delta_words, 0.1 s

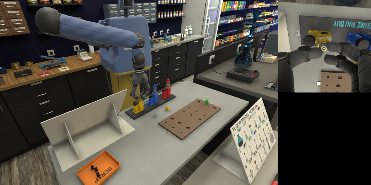R -17 519 881, 0 100 0, 78 0 63, 4, tips 0 -16 158, 15 12 160, -15 9 159. Base. Camera 640, -3 48 88, 100 5 0

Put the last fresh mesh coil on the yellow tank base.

R down 1 close 2t500501500i500499499m500500500 B500500500
